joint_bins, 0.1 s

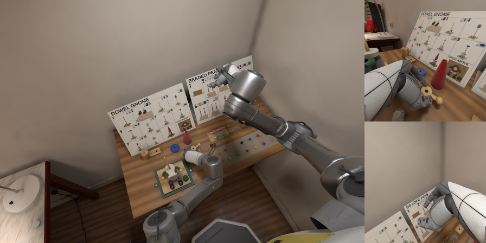R joints 28 35 -17 132 3 -109 107, 631 -321 443, 60 29 -74, 42 -91 -1, 17, tips 15 27 134, 16 74 135, 7 47 80, -11 44 72. L joints 41 -4 -91 58 -11 -76 167, 595 -169 43, 49 -42 -76, -65 -76 0, 15, tips 15 -28 134, 17 -70 135, 7 -48 70, -11 -45 62. Torso joints 893. Camera 239 44 983, 48 -24 -84, -56 -82 -9

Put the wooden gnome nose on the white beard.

127 128 128 128 128 128 128 44 128 128 128 128 128 128 128 128 128 128 128 128 123 138 134 152 119 122 117 1 128 128 128 128 128 128 128 128 128 128 128 128 129
